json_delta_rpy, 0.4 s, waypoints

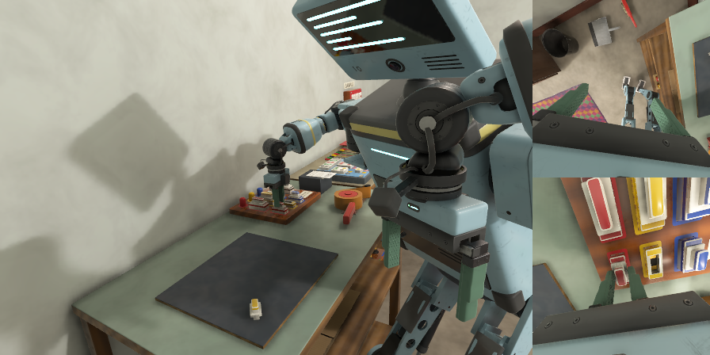R 214 -563 64, 0 1 -100, -81 -58 0, 24. L 345 259 267, 0 0 -100, 0 -100 0, 110. Base. Camera 645 541 539, -32 -90 -30, -93 36 -9

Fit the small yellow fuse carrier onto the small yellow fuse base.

{"right": {"position": {"x": 1.9, "y": 3.2, "z": 19.2}, "rotation": {"roll": -0.6, "pitch": 0.0, "yaw": 0.0}}, "left": {"position": {"x": -0.1, "y": 0.2, "z": 0.0}, "rotation": {"roll": 0.1, "pitch": 0.2, "yaw": 0.0}}, "base": {"forward": -0.2, "left": -0.1, "turn_left": 0.0}}
